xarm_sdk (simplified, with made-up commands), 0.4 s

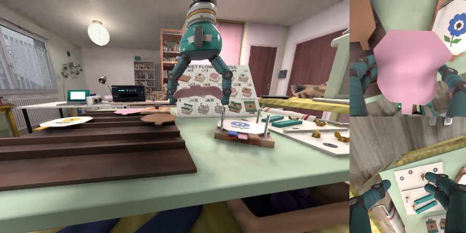R 404 -420 996, 0 0 -100, -1 100 0, 60, tips 0 -39 145, 12 38 146, -12 38 146. L 472 -20 906, -1 0 -100, -20 -98 0, 105, tips 0 62 146, 12 -61 147, -12 -59 147. Base. Camera 184 9 925, 97 9 -23, 9 -100 0
right.set_servo_cartesian([403.7, -420.2, 995.6, -179.8, 0.0, -179.2])
right.set_gripper_position(404)
right.move_thumb(0.0, -39.1, 145.2)
right.move_index(11.5, 38.0, 146.4)
right.move_middle(-11.5, 38.0, 146.4)
left.set_servo_cartesian([471.8, -19.8, 905.8, -180.0, 0.4, -11.5])
left.set_gripper_position(708)
left.move_thumb(0.0, 62.1, 145.8)
left.move_index(11.5, -61.1, 147.2)
left.move_middle(-11.5, -59.0, 146.8)
base.move(0.0, 0.0, 0.0)

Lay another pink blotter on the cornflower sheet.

right.set_servo_cartesian([403.5, -420.3, 995.9, -179.9, 0.0, -179.2])
right.set_gripper_position(407)
right.move_thumb(0.0, -38.8, 145.3)
right.move_index(11.5, 37.6, 146.5)
right.move_middle(-11.5, 37.6, 146.5)
left.set_servo_cartesian([502.3, -116.0, 904.3, -180.0, -0.4, -17.6])
left.set_gripper_position(705)
left.move_thumb(0.0, 62.2, 145.9)
left.move_index(11.5, -61.6, 147.2)
left.move_middle(-11.5, -58.7, 146.8)
base.move(0.0, -0.1, 0.0)
